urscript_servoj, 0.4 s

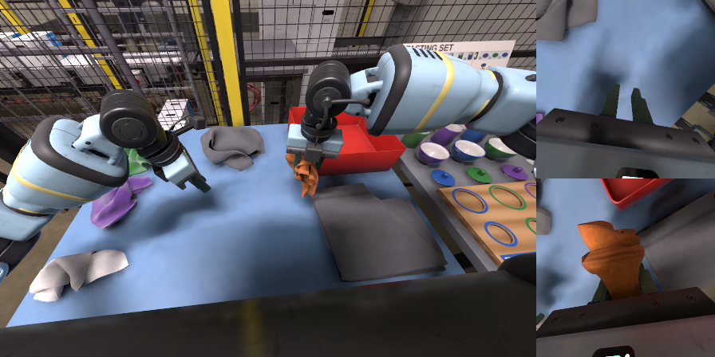R joints 125 35 -96 106 -85 86 -94, 486 -134 154, 2 1 -100, -25 -97 -2, 36. L joints 88 37 -54 114 76 -99 5, 475 131 142, 9 -26 -96, -88 -47 4, 22. Torso joints 406. Base. Head -6 52. Camera 189 -7 505, 62 -6 -78, -10 -100 0
servoj([2.1790, 0.6047, -1.6745, 1.8512, -1.4843, 1.4989, -1.6473]) # right
rq_move(171) # right
servoj([1.5410, 0.6417, -0.9357, 1.9915, 1.3351, -1.7320, 0.0940]) # left
rq_move(205) # left
set_torso([0.406])
set_base([0.000, 0.000, 0.0000])
set_head([-0.0979, 0.8992])

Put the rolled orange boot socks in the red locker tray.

servoj([2.2244, 0.7020, -1.6566, 1.8399, -1.5025, 1.5221, -1.5053]) # right
set_head([-0.0965, 0.8994])
